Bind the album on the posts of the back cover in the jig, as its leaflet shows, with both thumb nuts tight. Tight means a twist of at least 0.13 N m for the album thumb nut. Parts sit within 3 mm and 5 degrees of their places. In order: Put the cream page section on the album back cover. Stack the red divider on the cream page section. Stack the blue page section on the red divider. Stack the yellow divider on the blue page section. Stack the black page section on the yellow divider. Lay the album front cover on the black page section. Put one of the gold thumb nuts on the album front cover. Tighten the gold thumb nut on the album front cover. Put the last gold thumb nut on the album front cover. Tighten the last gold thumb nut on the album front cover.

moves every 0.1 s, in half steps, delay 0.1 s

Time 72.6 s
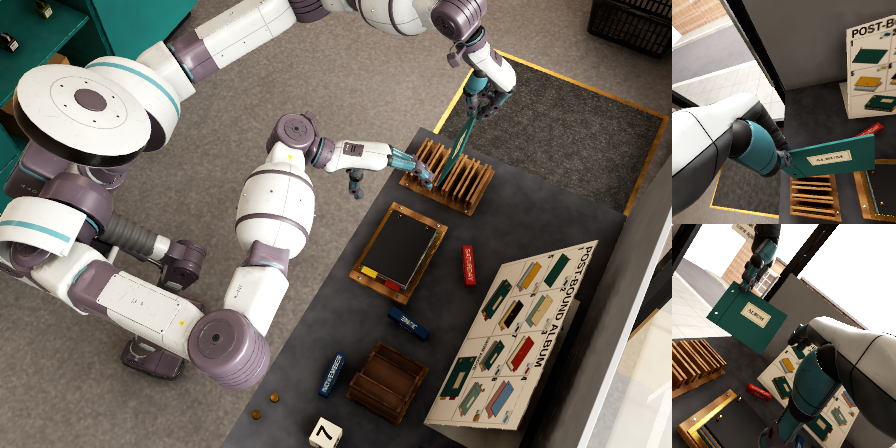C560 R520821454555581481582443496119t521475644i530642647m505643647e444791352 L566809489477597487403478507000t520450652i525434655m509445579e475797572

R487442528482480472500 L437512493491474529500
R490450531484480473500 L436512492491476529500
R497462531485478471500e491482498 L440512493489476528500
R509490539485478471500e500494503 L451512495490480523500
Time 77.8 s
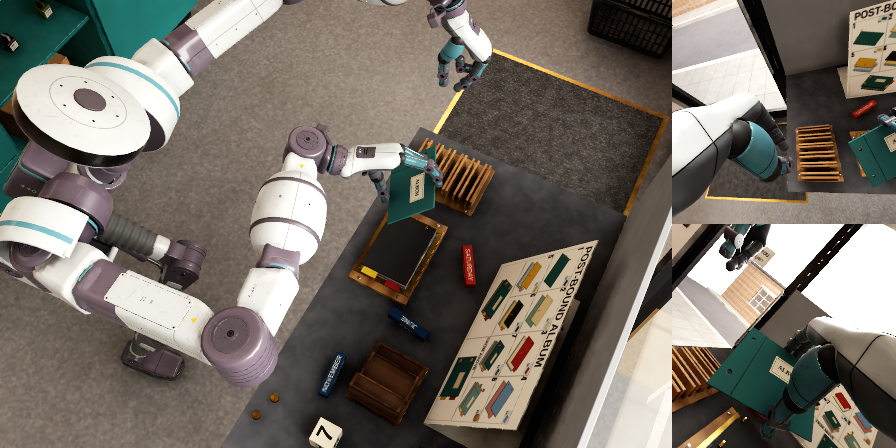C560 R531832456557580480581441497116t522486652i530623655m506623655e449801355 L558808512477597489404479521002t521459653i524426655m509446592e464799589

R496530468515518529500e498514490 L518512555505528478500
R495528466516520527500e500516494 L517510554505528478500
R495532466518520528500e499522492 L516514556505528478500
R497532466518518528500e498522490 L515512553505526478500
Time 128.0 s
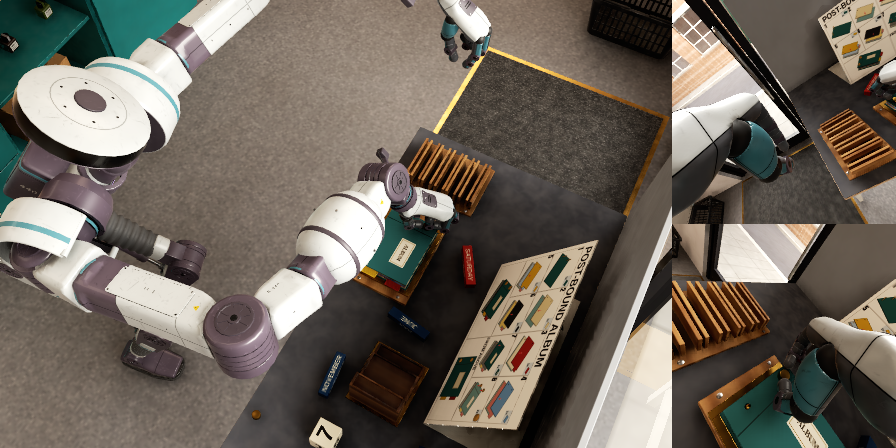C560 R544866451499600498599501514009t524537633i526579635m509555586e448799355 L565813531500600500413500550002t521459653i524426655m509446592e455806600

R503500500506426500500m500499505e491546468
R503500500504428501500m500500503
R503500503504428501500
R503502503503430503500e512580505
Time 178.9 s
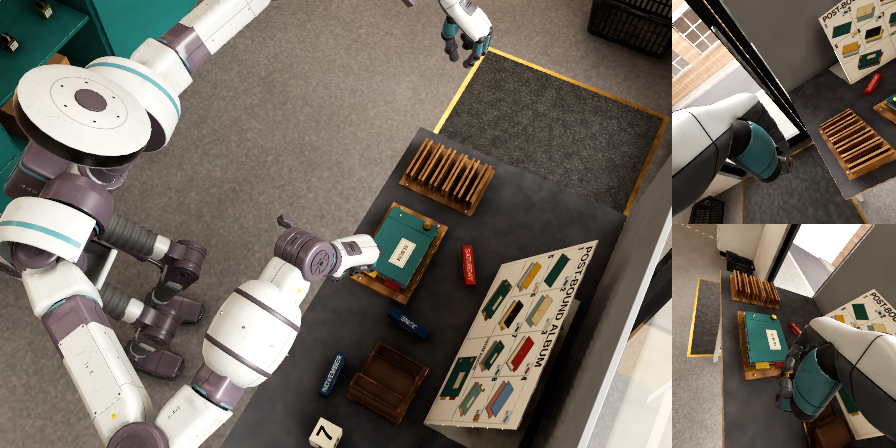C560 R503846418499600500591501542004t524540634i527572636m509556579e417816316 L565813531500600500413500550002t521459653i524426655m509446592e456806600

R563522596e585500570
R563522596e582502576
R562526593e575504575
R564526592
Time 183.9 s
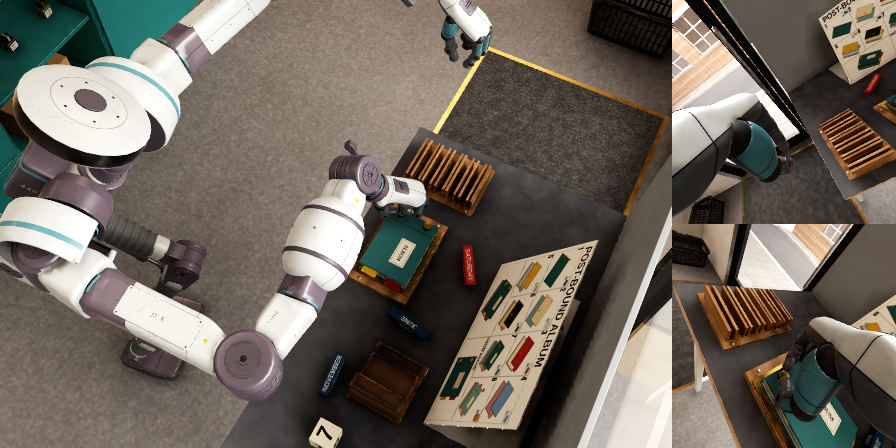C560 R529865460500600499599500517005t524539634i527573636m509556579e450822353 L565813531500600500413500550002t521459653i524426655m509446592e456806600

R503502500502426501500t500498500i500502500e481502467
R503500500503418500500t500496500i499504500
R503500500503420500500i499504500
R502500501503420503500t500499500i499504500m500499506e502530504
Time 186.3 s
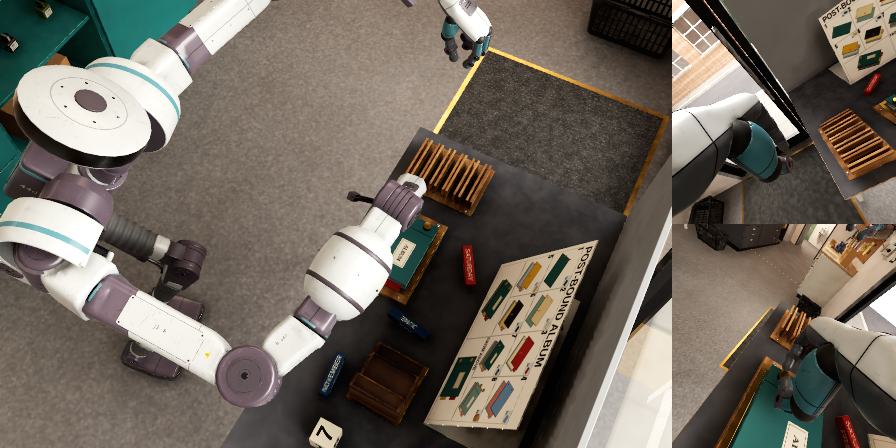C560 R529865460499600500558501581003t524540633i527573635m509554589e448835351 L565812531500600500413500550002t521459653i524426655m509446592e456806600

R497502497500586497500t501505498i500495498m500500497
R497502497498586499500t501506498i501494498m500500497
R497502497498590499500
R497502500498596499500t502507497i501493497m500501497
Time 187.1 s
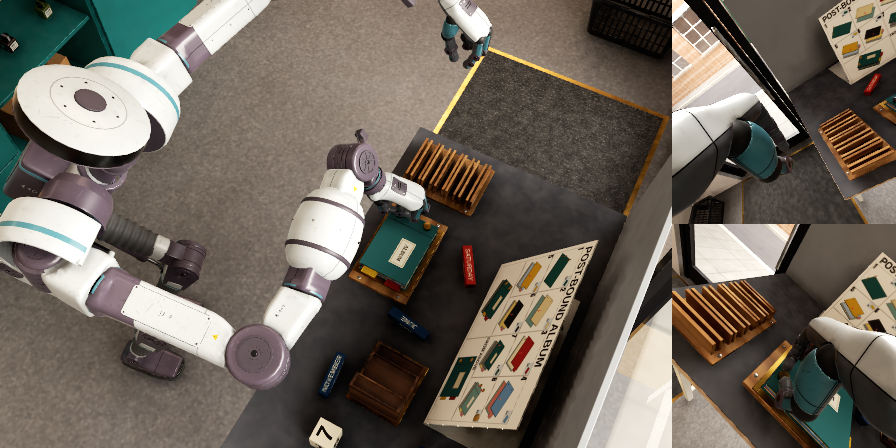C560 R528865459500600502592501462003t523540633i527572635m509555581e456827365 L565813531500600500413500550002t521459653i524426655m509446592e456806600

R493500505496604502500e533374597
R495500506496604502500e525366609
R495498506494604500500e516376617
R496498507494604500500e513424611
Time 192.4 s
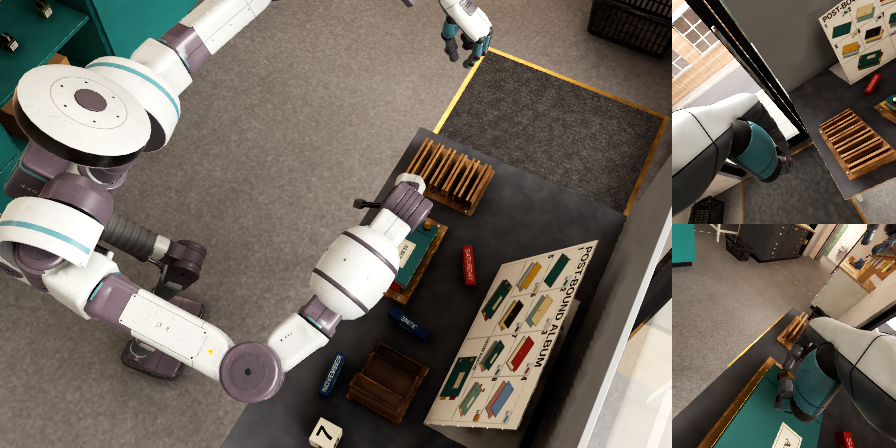C560 R529865460499600499545501589003t524540633i527573635m509554590e449835353 L565813531500600500413500550002t521459653i524426655m509446592e456807600

R498500496500584497500t501506498i501495498m500500496
R497502497501584498500i501494498m500500496
R498502499500586497500
R496502499498590499500t502507497i501493497m500501497
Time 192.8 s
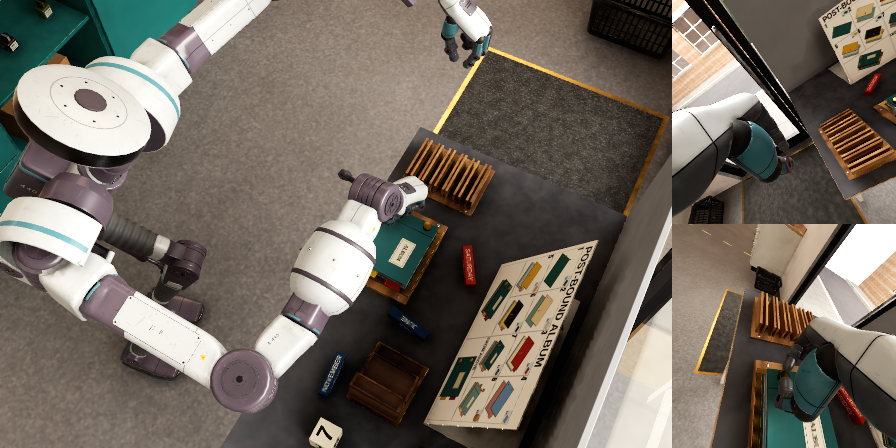C560 R529865460499600500588500548003t523540633i527572636m509554585e448831350 L565813531500600500413500550002t521459653i524426655m509446592e456807600

R496502499498594499500
R496502499497598500500t502508496i501492496m500501497
R496502502497602500500e540482574
R495502503496602499500t502509496i502491496m500500497e543464587
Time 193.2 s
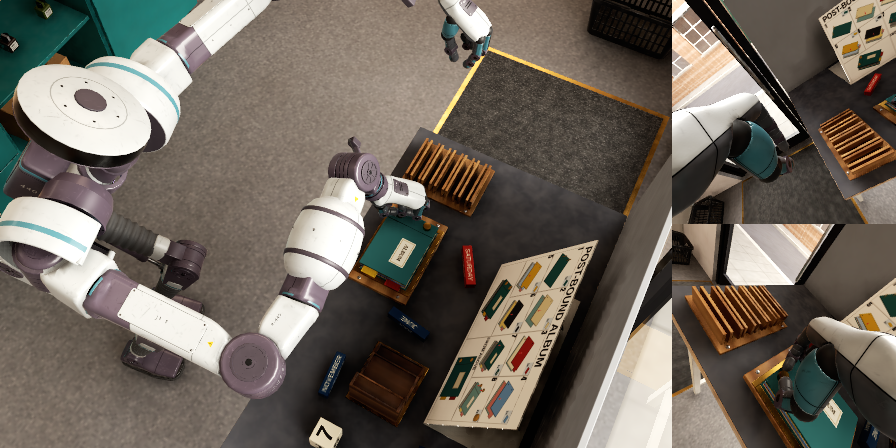C560 R529865459499600502598501481003t523540633i527572636m509555582e453828360 L565813531500600500413500550002t521459653i524426655m509446592e456807600

R493502505494602500500e540414592
R495500506496604502500e535378601
R495500506496604502500e525366609
R496500507496604502500e516374617
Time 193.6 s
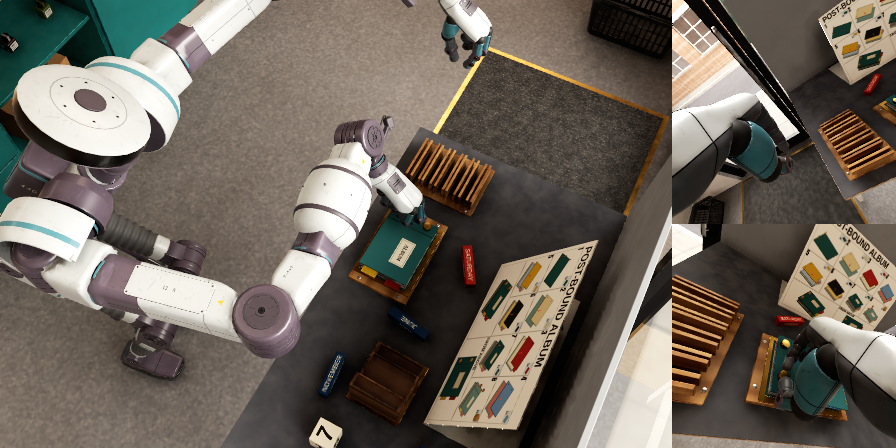C560 R528866459500600502560501420003t523540633i527573636m509555580e460808378 L565813531500600500413500550002t521459653i524426655m509446592e456807600

R496498507496604502500
R496498507497604500500m500501499e516470604
R498500506497602503500e508464602 Le500500500
R499498507497576500500e500458579
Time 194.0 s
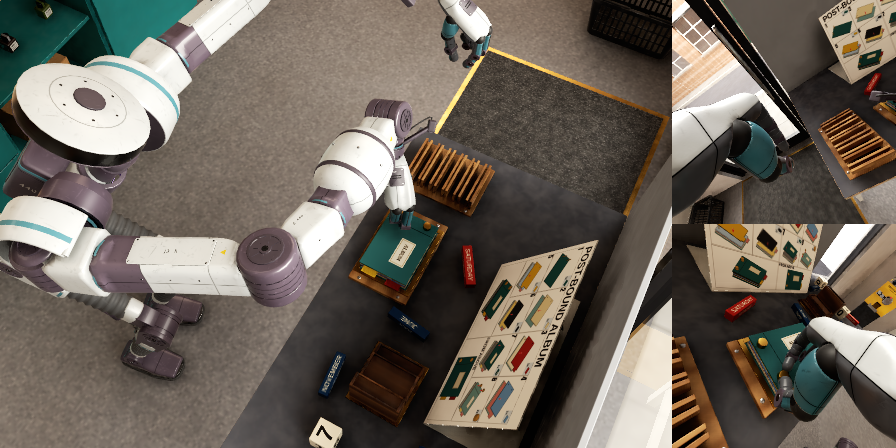C560 R528866460500600501490501400003t524541633i527573636m509556579e462797399 L565813531500600500413500550002t521459653i524426655m509446592e456806600

R500498506497538500500
R499498504
hold
Rt502508497
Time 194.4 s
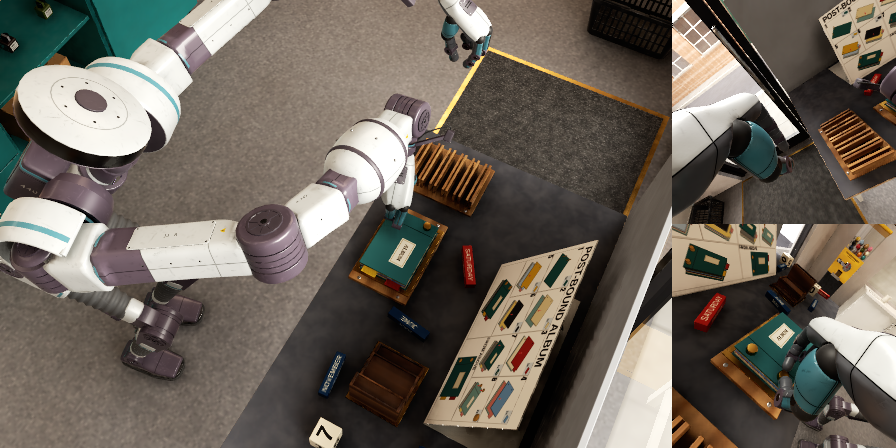C560 R527866460501600500474500404003t524541633i527573636m509556579e462795404 L565812531500600500413500550002t521459653i524426655m509446592e456806600

R500498503502494501500t501504499i501495498
R500500503502484501500t499500500i500499500
R499500502500472500500t500499500i500501500e500506479
R500500500499464502500t500498500
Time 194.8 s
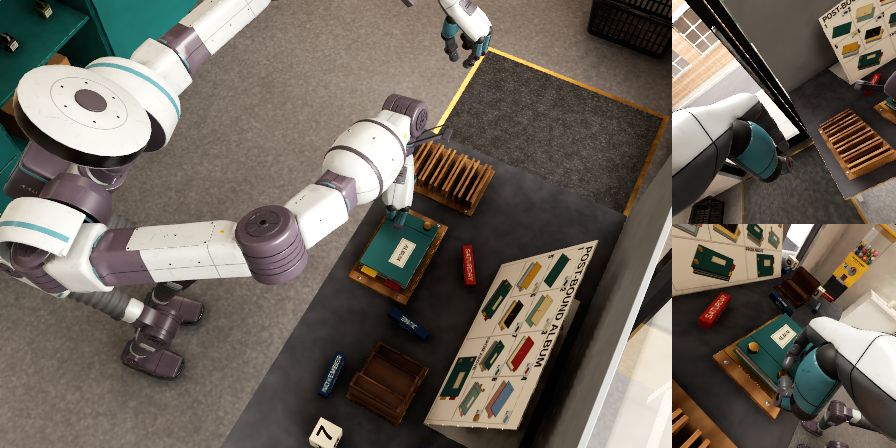C560 R527865460500600500484500401003t524541634i527574637m509556579e462795402 L565812531500600500413500550002t521459653i524426655m509446592e456806600

R501502498500442500500t500498500i500501500e495502454
R501502498502414501500t500497500i500502500e489500427
R501500496502394501500t500496499i500504499
R502500494500388500500t500498500i500504499
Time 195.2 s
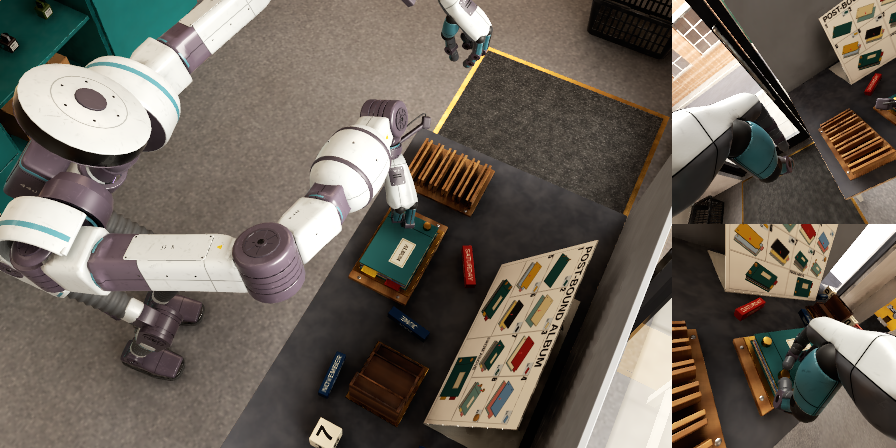C560 R528866460499600499538500408008t524538633i527577636m509556579e460795389 L565813531500600500413500550002t521459653i524426655m509446592e456807600

R505496497501386498500i499503499e465482391
R503500497503386500500m500499506e462494388
R501500498503388500500i499500500m500498509e456504383
R504502498506390500500t500501500m500498509
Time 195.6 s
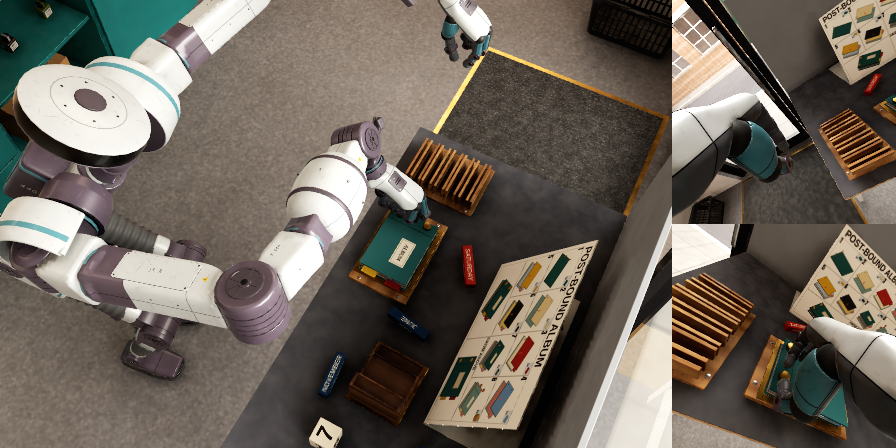C560 R528866460499600498593500464010t524537633i526580636m509555584e453792368 L565812531500600500413500550002t521459653i524426655m509446592e456806600

R504500498506396500500i500499500m499500507e460530402
R505500497504406501500m499500505
R503498500504414501500e474532441
R503502503504420501500m500500502
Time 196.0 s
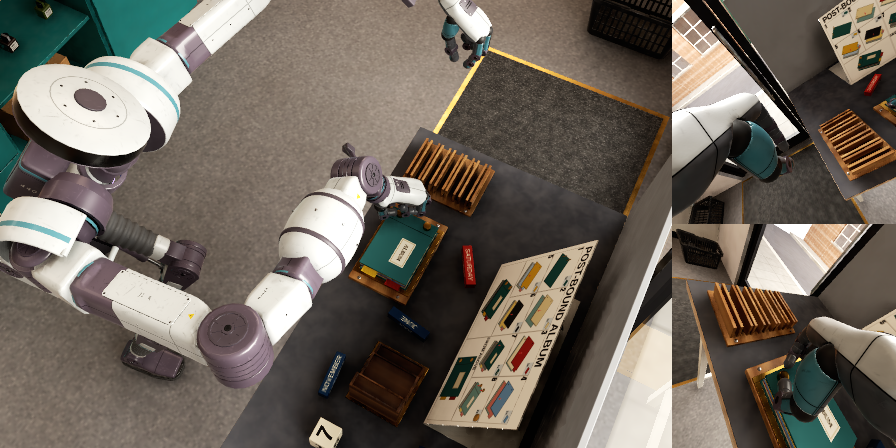C560 R529866460500600498595501532008t524538633i526579636m508554592e447798353 L565813531500600500413500550002t521459653i524426655m509446592e455806600

R504500501506424500500
R504502501504428501500e495550478
R503500500503430503500
R502500504503430503500e515574507
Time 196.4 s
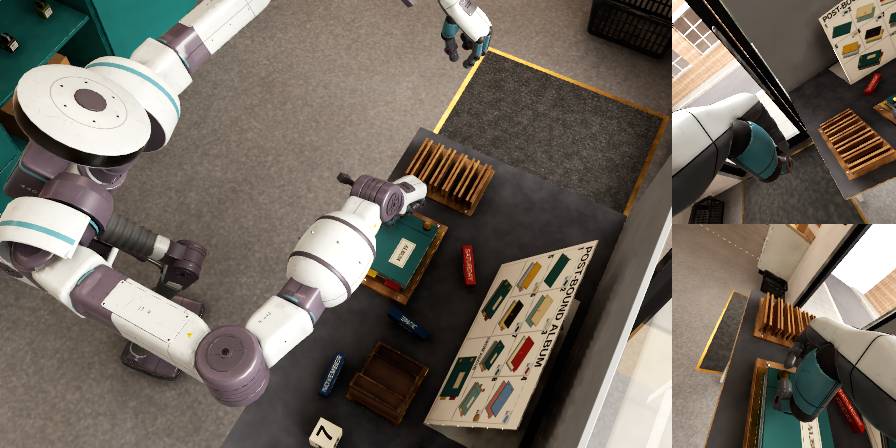C560 R529866460501600498566501575008t524538633i526579636m508554593e446807349 L565813531500600500413500550002t521459653i524426655m509446592e456807600

R500502506503428503500e520606517
R500502503503424503500e529628540
R500504503502416504500e537632571
R499504504502414504500e539602589
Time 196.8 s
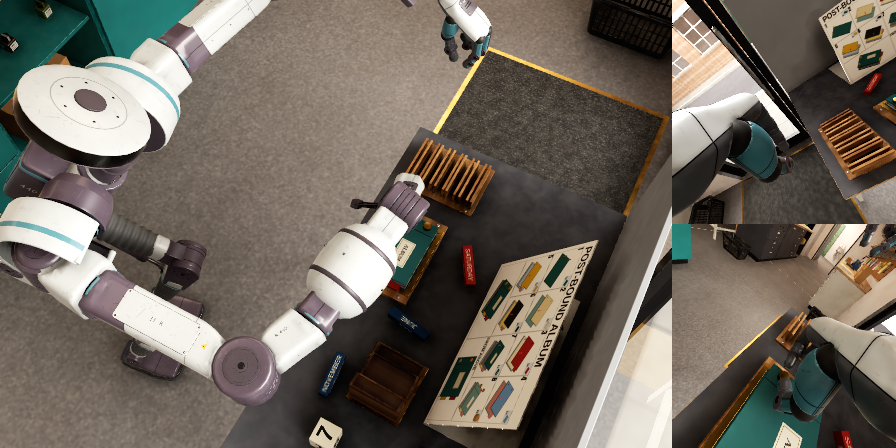C560 R530865460502600500517500599008t524538633i526579636m508554593e451831356 L565812531500600500413500550002t521459653i524426655m509446592e456806600

R498504506500442503500
hold
hold
hold
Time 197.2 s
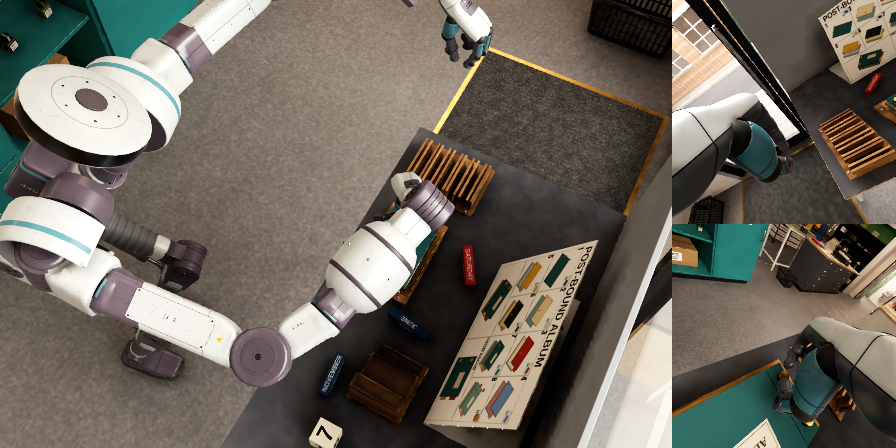C560 R529865461501600500492500600008t524538634i526579636m508554593e454837364 L565813531500600500413500550002t521459653i524426655m509446592e456806600

R501502498499502502500t500501500i500498500
R503502500499506502500t500505500i500495500
R502500501500508500500i500495500
R500500500500510500500t500499500i501494500
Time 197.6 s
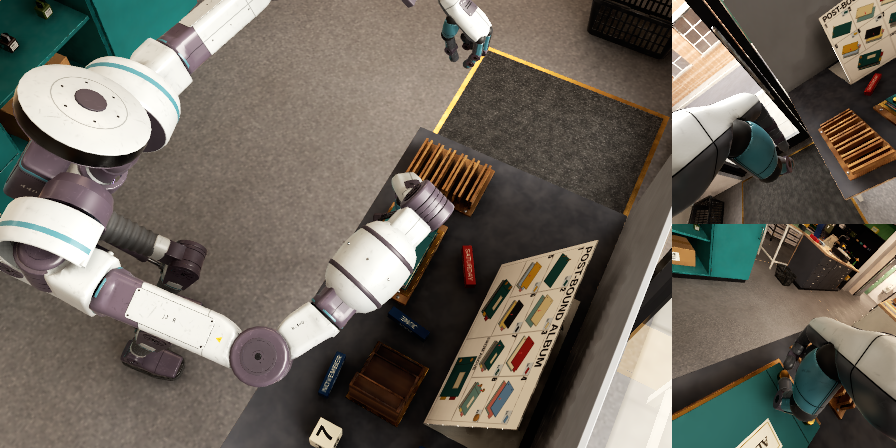C560 R530866461500600500495500600004t524540634i526575636m508554593e454837363 L565813531500600500413500550002t521459653i524426655m509446592e456806600

R500500500500518500500i501494499
R500502500500528500500i500497499
R500502497500550500500t501504498m500500499
R500500494500572500500t501506498i500499499m500500497
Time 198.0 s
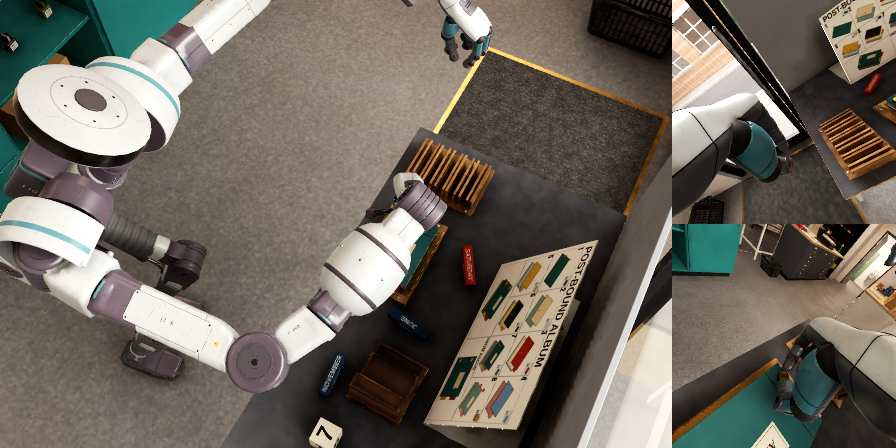C560 R530866461500600499516501599004t524538633i527571635m508554593e452837359 L565813531500600500413500550002t521459653i524426655m509446592e456806600

R500500494500584500500i500498499m500500496
R498500496501584498500m500500496
R498500499500584497500i501495498m500500497e485490474
R498502499500584497500t501505499m500500497
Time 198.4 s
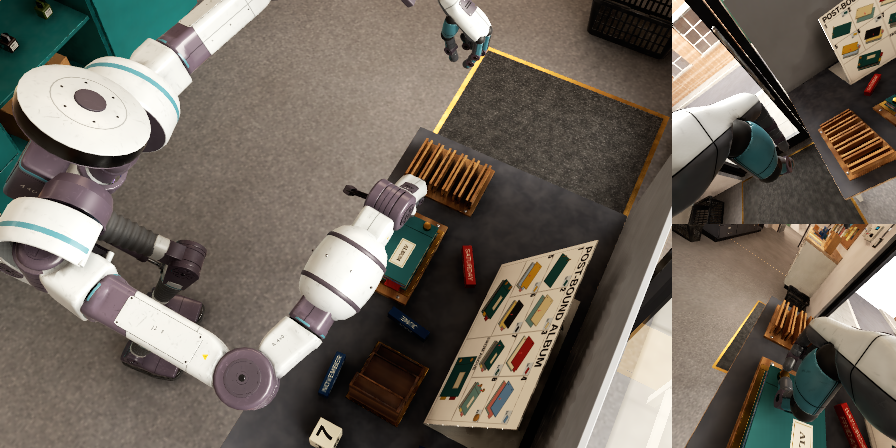C560 R529866460499600499569501572003t524540633i527573636m508554588e448833350 L565813531500600500413500550002t521459653i524426655m509446592e456806600

R497502497500586497500t501505498i501494497m500500497
R497502497498590499500e514474520
R496502499498594499500t501506498i501493497m500501497
R496502502498598499500t501507498m500501497
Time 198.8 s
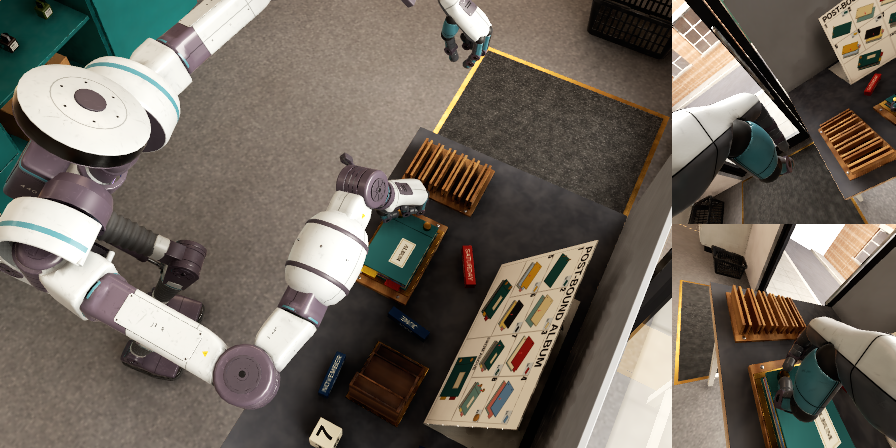C560 R529866459499600501599501517003t523540633i527573636m508555584e450830353 L565812531500600500413500550002t521459653i524426655m509446592e456806600

R496502502497602500500e540482574
R495502503497604500500t502508497i502492496m500500497e542460583
R495502503494604500500t502509496i502490495e539416589
R495500506494602500500e535378601
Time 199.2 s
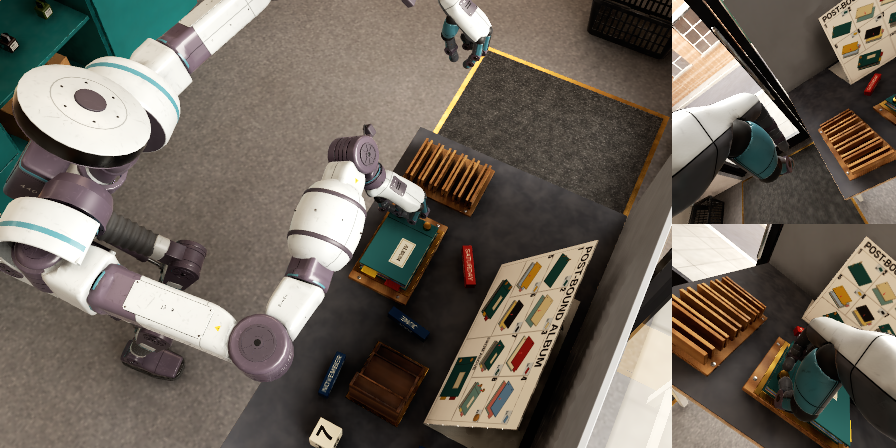C560 R528866459500600502585501447003t523540633i527573636m508555581e457822368 L565813531500600500413500550002t521459653i524426655m509446592e456806600

R495500506494602500500m500501498e525364609
R496500507496604502500e516372617
R498498506496604502500e513410617 Le501502498
R498498506497604500500e516470604
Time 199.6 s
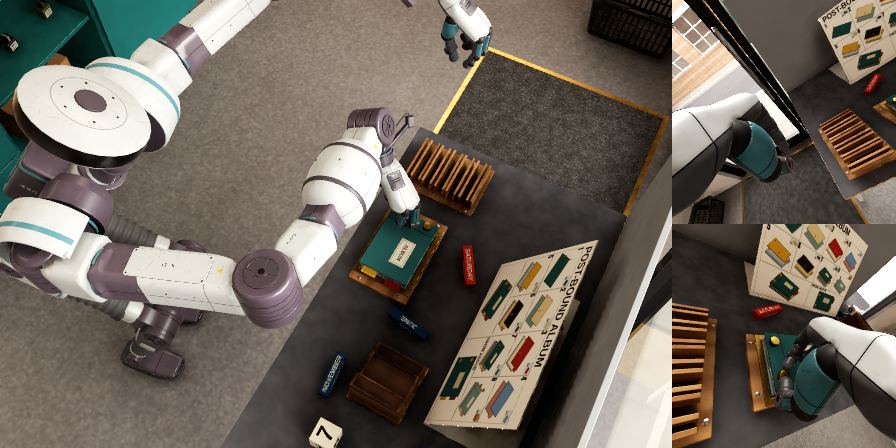C560 R528866459500600501527501404004t523540633i527573636m508556579e461798390 L565813531500600500413500550002t521459653i524426655m509446592e456807600

R499498507497602500500
R499498507499578502500e504480575
R500498506499538502500
R499498504499510502500
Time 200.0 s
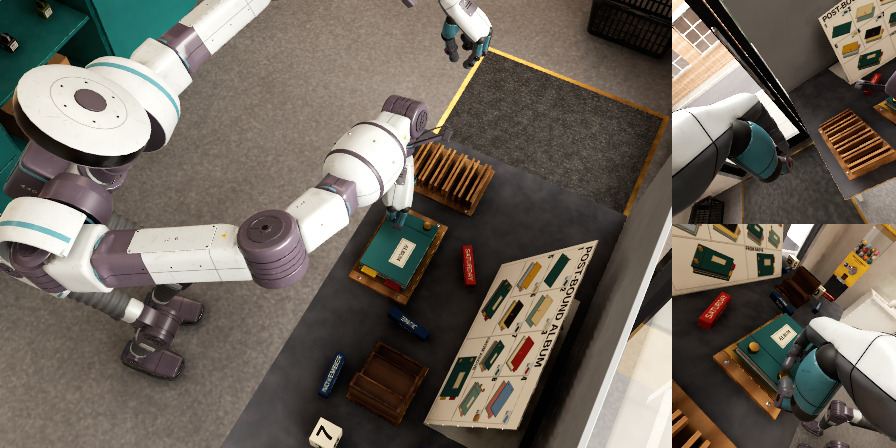C560 R528866460501600500474500403003t523541633i527573636m508556579e462795403 L565813531500600500413500550002t521459653i524426655m509446592e456807600

R500498503
Ri502490495
R500498503500494500500t501504499i501495498
R500498503500484500500t499500500i499500500
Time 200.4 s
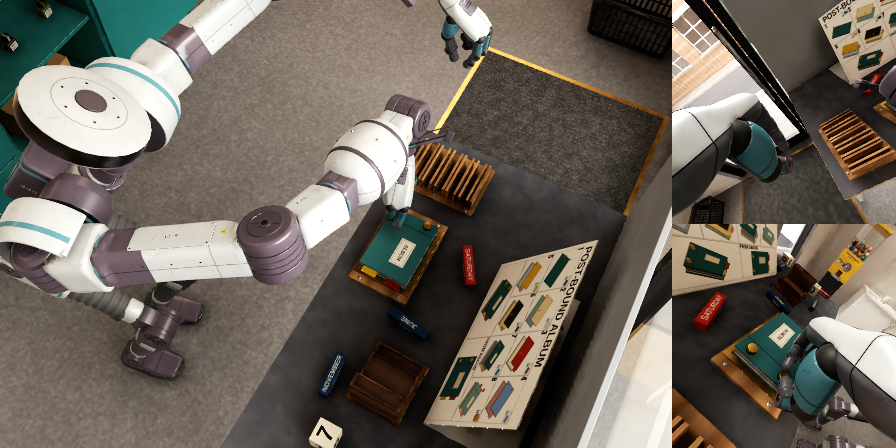C560 R527866460500600500475500403003t524541634i527573636m508556579e462795404 L565813531500600500413500550002t521459653i524426655m509446592e456807600

R502500501500474500500t500499500i500501500e500506482
R500500500500464500500t500498500
R500502500502442501500t500498500i500501499e494500452
R501500498502412501500t500497500i500502500e489498427
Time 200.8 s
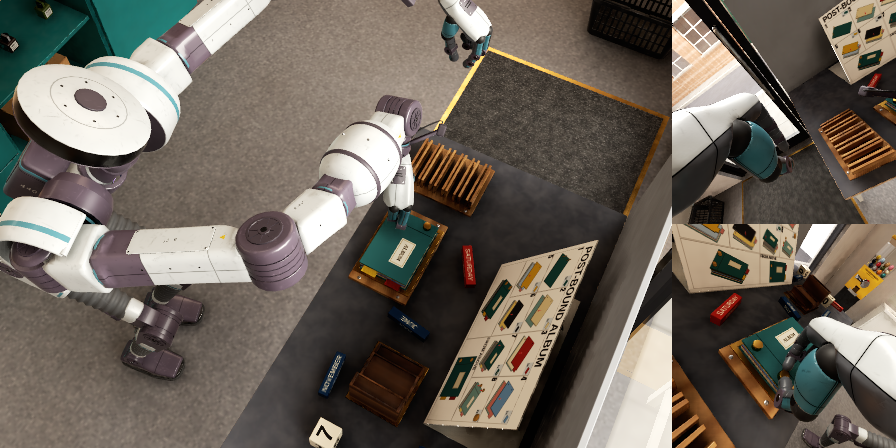C560 R528866460500600500502500400005t524540634i527575636m508556579e461795398 L565813531500600500413500550002t521459653i524426655m509446592e456806600

R501500496500394500500t500496500i500504500
R502500494501388498500t500497500i500504500
R503502497501386498500t500499500i499503499m500499506e467484395
R504500498503386500500t500501500m500500507
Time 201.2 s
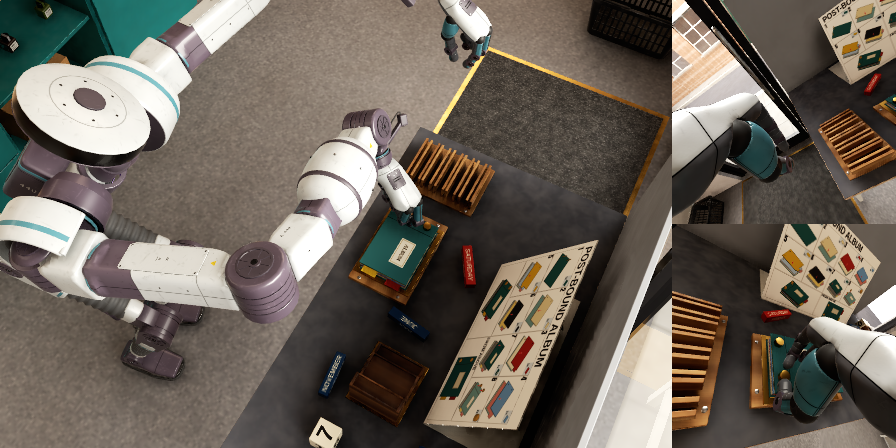C560 R528866459500600499572500431011t524536634i526579636m508556580e457793378 L565813531500600500413500550002t521459653i524426655m509446592e456806600

R504498498503388500500m500500507e459508388
R505498497504390501500i500499500m500500507e456516391
R503500497504396501500m500499506
R501502498506406500500m500499505e466534420
